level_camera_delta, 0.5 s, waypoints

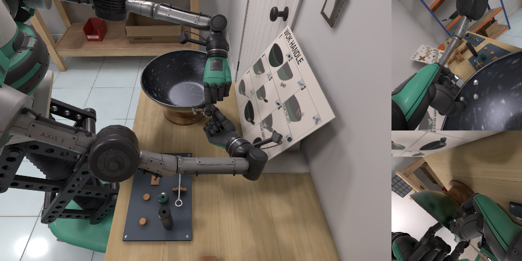R 45 513 492, -50 -43 75, -12 89 43, 4, tips 14 33 124, 17 59 125, 7 45 64, -10 42 58, -22 41 53. L 36 492 487, -2 96 -28, 7 28 96, 32, tips 17 -15 124, 16 -78 125, 6 -45 63, -10 -43 56, -22 -42 51. Base. Camera 646, -1 78 62, 100 1 0

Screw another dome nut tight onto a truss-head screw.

R501501499500500500496t495510500i507490499m500499502r500500502l501500502 L500501500500500500485t500479496i501513499m500500501r500500500l500500500 B500500500
